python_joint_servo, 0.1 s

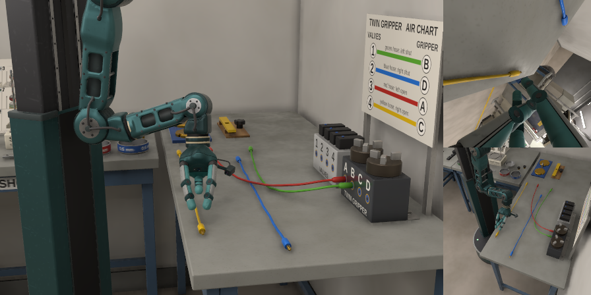R joints -18 -17 125 -13 -106 76, 332 -66 53, 37 -71 -60, 28 -53 80, 30, tips 0 35 135, 16 9 162, -15 9 162. Torso joints 722. Base. Camera 909 -1158 526, -41 87 -27, 90 43 -1
arm.servo_j([-0.306, -0.290, 2.180, -0.231, -1.843, 1.324])
arm.gripper.move(0.030)
arm.move_thumb(0.000, 0.035, 0.135)
arm.move_index(0.016, 0.009, 0.162)
arm.move_middle(-0.015, 0.009, 0.162)
torso.move(0.722)
base.move(0.000, 0.000, 0.000)

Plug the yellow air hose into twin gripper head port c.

arm.servo_j([-0.301, -0.294, 2.133, -0.223, -1.796, 1.336])
arm.move_thumb(0.000, 0.036, 0.135)
arm.move_index(0.015, 0.009, 0.162)
arm.move_middle(-0.015, 0.008, 0.161)
